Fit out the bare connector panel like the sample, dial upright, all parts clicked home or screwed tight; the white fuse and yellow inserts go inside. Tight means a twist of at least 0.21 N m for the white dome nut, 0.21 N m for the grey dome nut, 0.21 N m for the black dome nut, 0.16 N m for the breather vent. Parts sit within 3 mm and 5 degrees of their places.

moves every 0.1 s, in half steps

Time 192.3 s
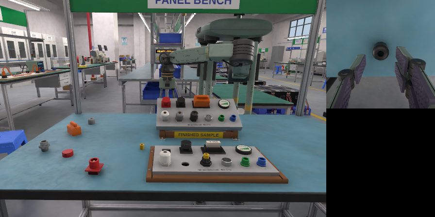C515 R506568519500600500400500503046e581499470

R501518501
hold
hold
hold
R499510499500494500500
R499522499500488500500
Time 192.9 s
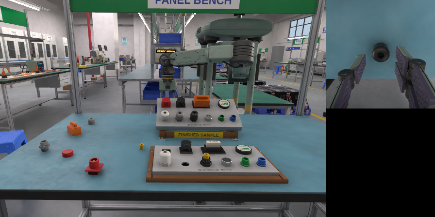C515 R506571519500600500400500501046e581500469

R499532499500490500500
R500536500
R499534501
R500528500
R500516500
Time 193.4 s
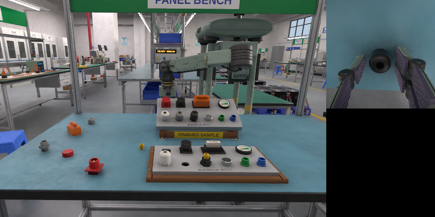C515 R506579519500600500400500496046e580504469

hold
hold
R500500500500500500460
R500500500500500500460
R500500500500500500460
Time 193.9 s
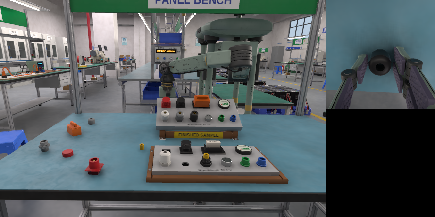C515 R506580519500600500400500496037e580504469

R500500500500500500460
hold
hold
hold
hold
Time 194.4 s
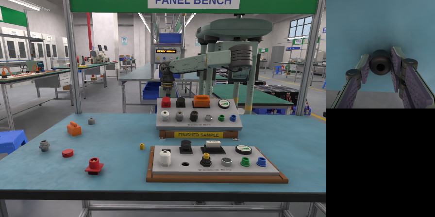C515 R506580519500600500400500496031e580504469

hold
hold
R501474499500494500500
R506444497500486500500e513478502
R521420494500478500500
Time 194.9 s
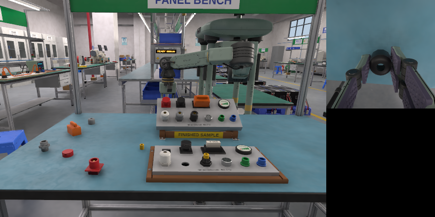C515 R507572519499600500401499489031e581502469

R540410490499470499500
R559414483500466497500e565468494
R571426477501464499500e577494485
R582438467501464499500e592492487
R588448462500464497500e602482495
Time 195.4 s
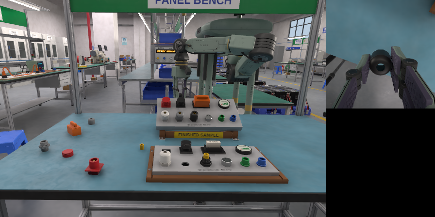C515 R525551513499600500409499458031e601494467

R591458456500464497500e610482504
R592464452500466497500e614492508
R592470446501466499500
R590476441501464499500
R587480438500464497500e613492536
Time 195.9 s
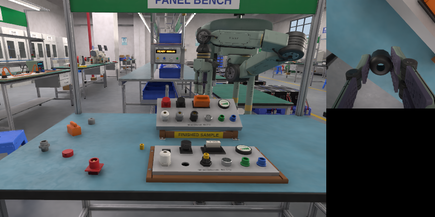C515 R550542499499600500428499431031e633493470

R586484433500464497500
R583488428500464497500
R582490423499464499500
R580492422499464499500
R575496422500466500500
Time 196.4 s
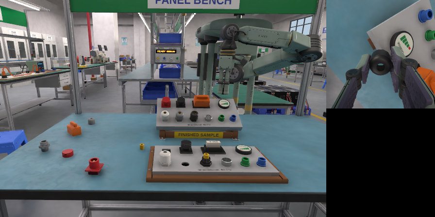C515 R570540481499600500452500412031e659494483

R573498417499466499500e555518536
R572500413499464499500e546518531
R568502414499464499500e536512527
R566504416499466499500e529494531
R566506413499466499500e520488528
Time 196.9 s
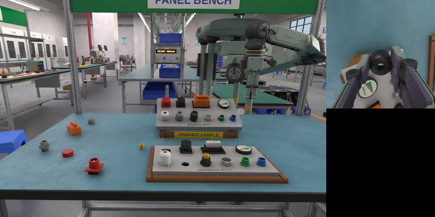C515 R591540456500600501486501401031e671498491

R567508410499464499500
R564510407499464499500
R561510410497466500500
R562512409497464500500
R564514410499464499500
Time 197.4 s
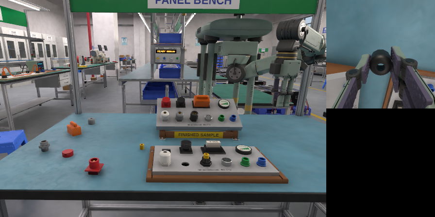C515 R609543432499600501520501402031e673498494

R565516409499464499500e489512483
R564518410499464499500e486514480
R561520413497466500500e484514477
R564522410496464498500
R565526412497464497500
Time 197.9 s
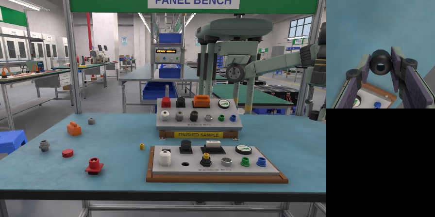C515 R627548408499600501551501414031e669501488

R564528416499466499500
R566532419499466499500
R565536423499466499500
R562542428497466497500
R551544441496470498500
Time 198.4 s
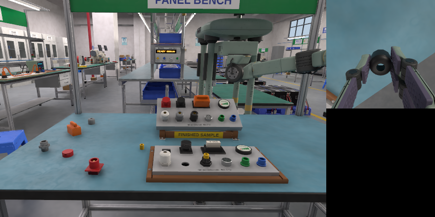C515 R645557388499600501575501434031e658507477

R532538461496482498500
R515528481497492497500
R503516492
hold
R500502500
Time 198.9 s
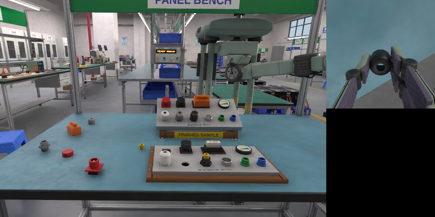C515 R648562384500600500579500439031e655511474

hold
R500500500
B500498500
B500495500
B500491500
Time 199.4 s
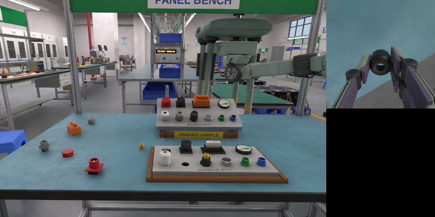C515 R647563384500600500579500439031e654511474

B500487500
B500484500
B500481500
B500477500
B500473500
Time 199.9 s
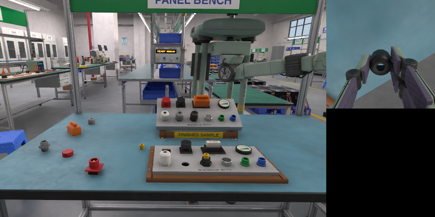C515 R638563384500600500579500439031e645511474

B499471500
B499468500
B500466500
B500464500
B500462500
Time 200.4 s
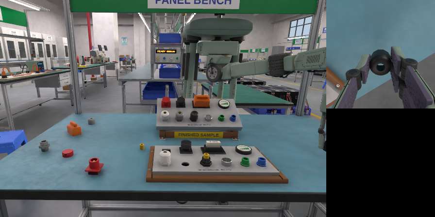C515 R620563384500600500579500439031e627511474

B500459500
B500458500
B499457500
B499457500
B500457500
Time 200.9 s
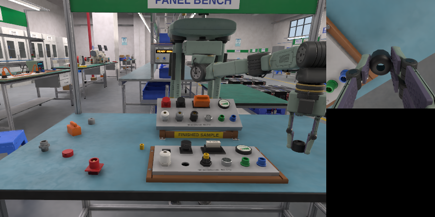C515 R595562385500600500579500439031e604511475

B500455500
B500455500
B500456500
B499457500
B499458500
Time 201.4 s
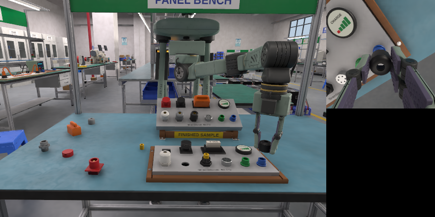C515 R571563385500600500579500439031e580511475

B500459500
B500461499
B500463500
B500465500
B500468500
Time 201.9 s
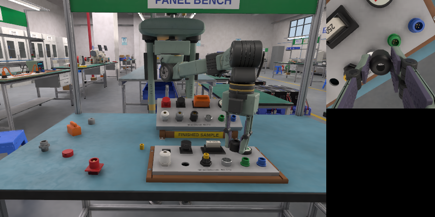C515 R550562385500600500579500439031e559511475

B499470500
B499472500
B500476500
B500479500
B500482500
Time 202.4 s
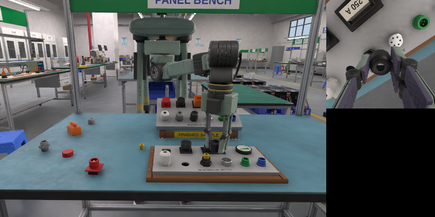C515 R537563385500600500579500439031e544511475

B500486500
B500490500
B500493500
hold
hold
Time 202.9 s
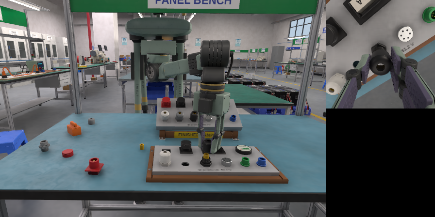C515 R532562385500600500579500439031e539511475

hold
R497506500
R492508500
R494506500
hold
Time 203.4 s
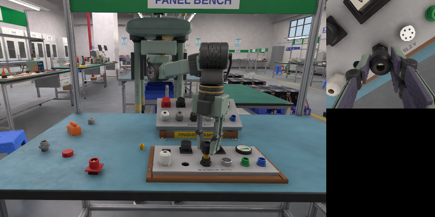C515 R531564385500600500579500439031e539511475

hold
R500514500500500500509
R500526500
R500526500
R499520499
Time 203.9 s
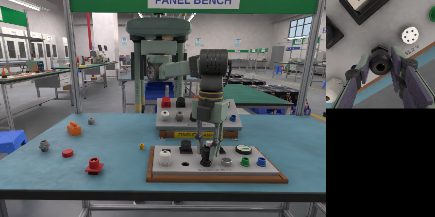C515 R531568385500600500579500439032e540513475

R499516499
R500516500
hold
R500502500
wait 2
R500502500500544500500
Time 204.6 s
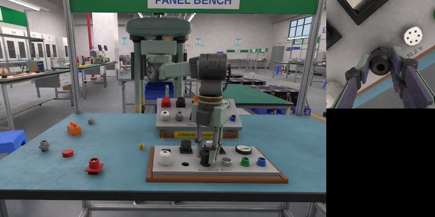C515 R531571385500600500579500439032e540515475

R500502500500590500500
R500502500500606500500
R500502500500604500500
R500502500500606500500
R500502500500608500500
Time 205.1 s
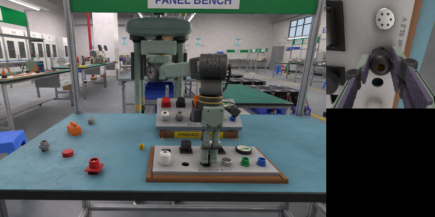C515 R531571385500600500498500400032e541515475

R500502500500606500500
R500502500500606500500
R500502500501606499500
R500502500501608499500
R500502500500606500500
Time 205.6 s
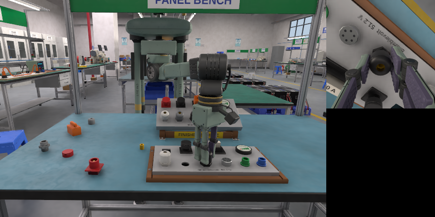C515 R531571385500600500415500447032e540516475

R501502501500608500500
R501502501500606500500
R501502501500606500500
R501502501501608499500
R501502501501608499500
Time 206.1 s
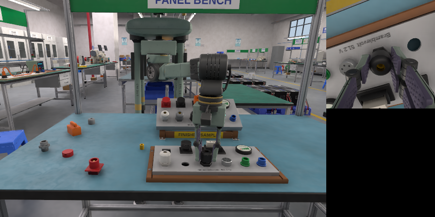C515 R531571385500600499410500543032e541516475

R501502501501608499500
R501502501500606500500
R501502501500606500500
R501502501501608499500
R503502500501606499500
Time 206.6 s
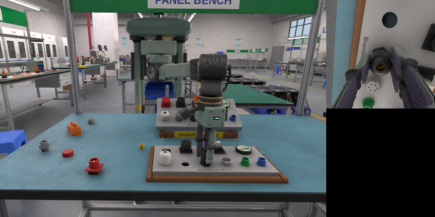C515 R531571385500600500488500599032e541517475

R503502500500606500500
R503502500500608500500
R500502500501606499500
R500502500501604499500
R501502499500608500500
